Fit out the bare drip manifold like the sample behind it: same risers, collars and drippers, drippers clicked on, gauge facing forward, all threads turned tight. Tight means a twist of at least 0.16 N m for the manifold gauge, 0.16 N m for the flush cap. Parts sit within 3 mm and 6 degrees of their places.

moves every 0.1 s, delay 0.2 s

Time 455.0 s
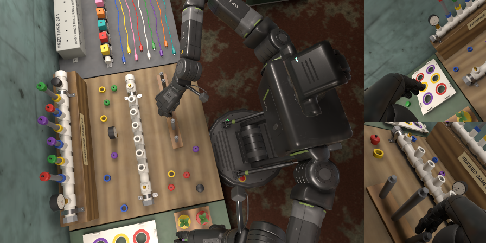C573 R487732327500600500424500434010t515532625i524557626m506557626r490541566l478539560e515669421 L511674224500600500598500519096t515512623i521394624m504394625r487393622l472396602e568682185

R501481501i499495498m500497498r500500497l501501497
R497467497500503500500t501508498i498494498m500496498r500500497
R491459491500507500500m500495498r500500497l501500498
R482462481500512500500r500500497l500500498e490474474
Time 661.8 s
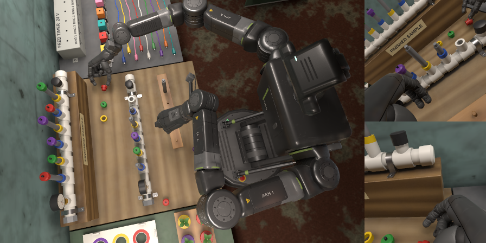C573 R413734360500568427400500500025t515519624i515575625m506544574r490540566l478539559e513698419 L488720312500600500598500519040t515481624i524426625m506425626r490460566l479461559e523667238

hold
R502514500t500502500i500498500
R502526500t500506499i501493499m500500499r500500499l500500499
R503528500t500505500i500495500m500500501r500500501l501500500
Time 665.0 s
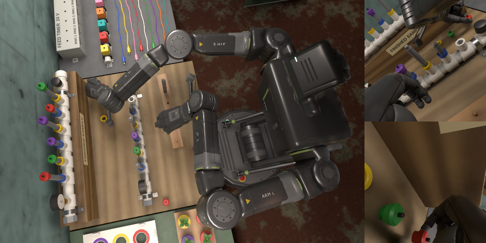C573 R413740358506574567400501508011t515528624i515564625m507545563r490543556l478542551e497680369 L488720312500600500598500519040t515481624i524426625m506425626r490460566l479461559e523667238

hold
hold
hold
R501500500
R501502500
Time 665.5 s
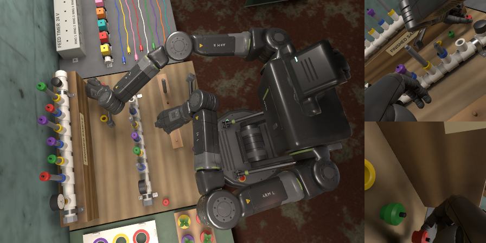C573 R413740358506573568400500508011t515528624i515564625m507545563r490543556l478542550e497681368 L488720312500600500598500519040t515481624i524426625m506425626r490460566l479461559e523667238

R501504501
R501505500
R501505501
R501505500
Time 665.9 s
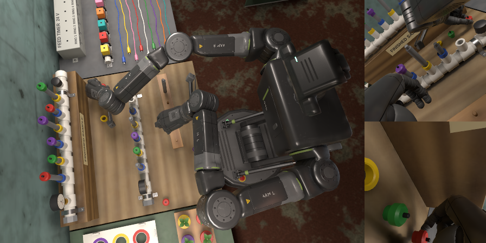C573 R413742358506573568400500508011t515528624i515564625m507545563r490543556l478542550e497681368 L488720312500600500598500519040t515481624i524426625m506425626r490460566l479461559e523667238

R501503500
R501501500
hold
hold
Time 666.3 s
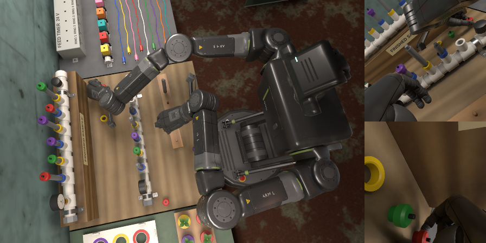C573 R413743358505573568400500508011t514528624i515564625m507545563r490543556l478542550e497683367 L488720312500600500598501519040t515481624i524426625m506425626r490460566l479461559e523667238

R502500500t502509498i501492498
R502499500t500503499i500498499
Rt500499500i500501500
Rt500498500i500501500
Rt500498500i500501500
Rt500498500i500502500
Rt500494500i500506500m500500502r500499502l500499501
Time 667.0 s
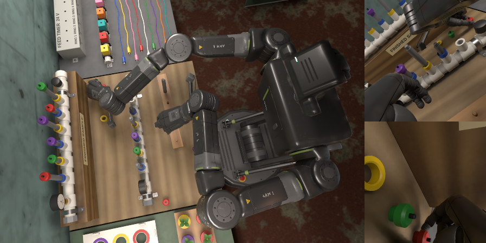C573 R413744358506574568400500508014t514526624i515566625m507545563r490543556l478542550e497683368 L488720312500600500598500519040t515481624i524426625m506425626r490460566l479461559e523667238

Rt501493500i500509500m500499506r500498504l500499503
Rm500498507r500496505l501498506
Rm499499507r500498506l500499504
Rm499500505r500500504
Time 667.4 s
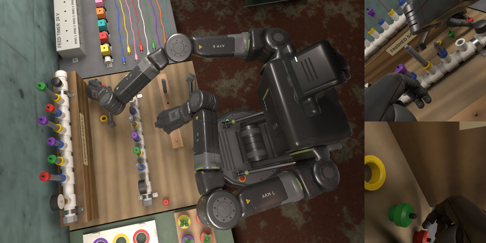C573 R413744358506574568400500508024t515520624i515574625m507543568r490541559l478540554e497683368 L488720312500600500598500519040t515481624i524426625m506425626r490460566l479461559e523667238

Rr500501503l500500502
R502498501m500500502r500500502
Rr500500502
Rr500500502l500500502
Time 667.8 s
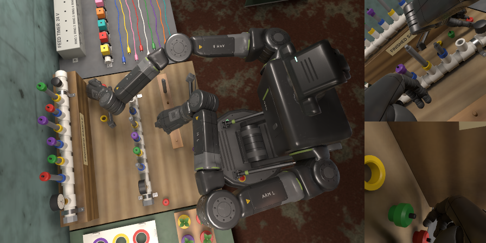C573 R413744358506574568400500508026t515519624i515575625m506543573r490541564l478540557e497683368 L488720312500600500598500519040t515481624i524426625m506425626r490460566l479461559e523667238

hold
R501499499
R501493499l501499501
R501483499
R501474500
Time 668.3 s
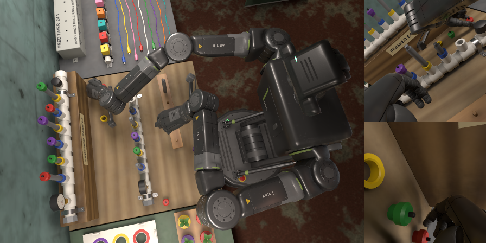C573 R413743358506573568400500508026t515518624i515575625m506543574r490541566l478540559e497682368 L488720312500600500598500519040t515481624i524426625m506425626r490460566l479461559e523667238

R501472500
R502478500
hold
hold
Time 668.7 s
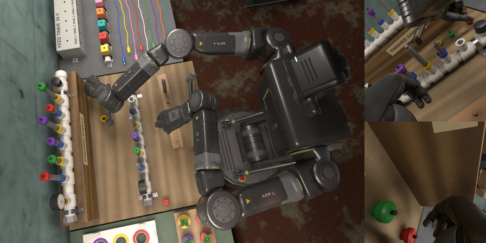C573 R413736358506574568400500508026t515518624i515575625m506543574r490540566l479539560e497679369 L488720312500600500598500519040t515481624i524426625m506425626r490460566l479461559e523667238

R501499500
hold
R501496500
R502488499
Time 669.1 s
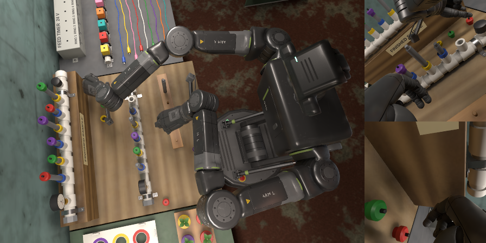C573 R413733358506574568400500508026t515518624i515575625m506543574r490540566l479539560e497677370 L488720312500600500598500519040t515481624i524426625m506425626r490460566l479461559e523667238

R502476499
R501462500
R501454500
R501458501
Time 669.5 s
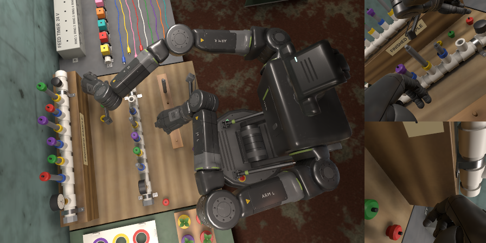C573 R413728358505573568400500508026t515518624i515575625m506543574r490540566l479539560e497675370 L488720312500600500598500519040t515481624i524426625m506425626r490460566l479461559e523667238

R501468500
R501483500
R501492499
hold
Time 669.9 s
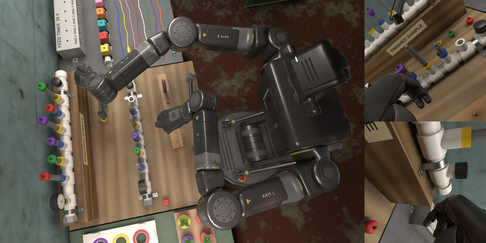C573 R413714359506574567400500508026t515518624i515575625m506543574r490540566l479539560e498669371 L488720312500600500598501519040t515481624i524426625m506425626r490460566l479461559e523667238

hold
Rt500499500i500501500m500500501
Rt500493502i501509502m500501512
Rt500482502i504519502m499510532
Rt500475500i505522500m499538547
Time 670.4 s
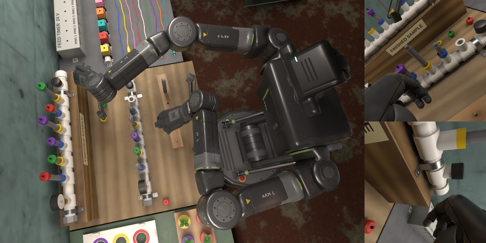C573 R413713358506574568400500508029t515516625i515578626m506543577r490540566l479539560e498668371 L488720312500600500598500519040t515481624i524426625m506425626r490460566l479461559e523667238

Rt500477497i506520497m501561537
Ri505512497
Rm501529501
Rm500509499
